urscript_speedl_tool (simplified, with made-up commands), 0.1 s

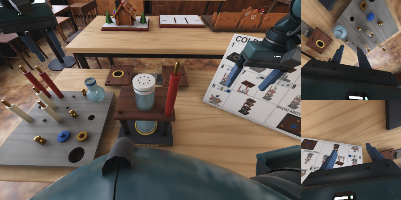R 296 254 283, -1 100 -1, -99 -1 15, 88. L -294 185 340, -1 100 0, -86 -1 -51, 42. Base. Head -11 49. Camera 1175, 0 76 65, 100 0 0

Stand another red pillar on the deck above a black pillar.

right: speedl(in_tool([0.000, 0.000, 0.000, 0.00, 0.00, 0.00]), a=5)
right: rq_move(50)
left: speedl(in_tool([-0.176, 0.132, 0.081, 0.00, 0.00, 0.00]), a=5)
left: rq_move(157)
set_base([0.000, 0.000, 0.00])
set_head([0.00, 0.00])
